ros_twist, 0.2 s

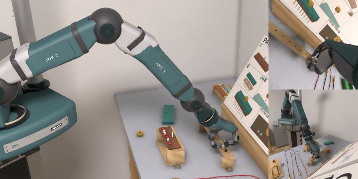R 422 564 49, 0 0 -100, 56 83 0, 4, tips 17 33 106, 18 61 108, 6 43 74. Base. Camera 1064 -379 837, -67 59 -44, 68 73 -6

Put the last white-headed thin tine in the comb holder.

twist: {linear: {x: 0.000, y: 0.000, z: -0.022}, angular: {x: 0.00, y: 0.00, z: 0.00}}
gripper: {position: 0.005}
thumb: {thumb_x: 0.000, thumb_y: 0.000, thumb_z: 0.000}
index: {index_x: 0.000, index_y: 0.000, index_z: 0.000}
middle: {middle_x: 0.000, middle_y: 0.000, middle_z: 0.000}
cmd_vel: {linear: {x: 0.000, y: 0.000}, angular: {z: 0.00}}
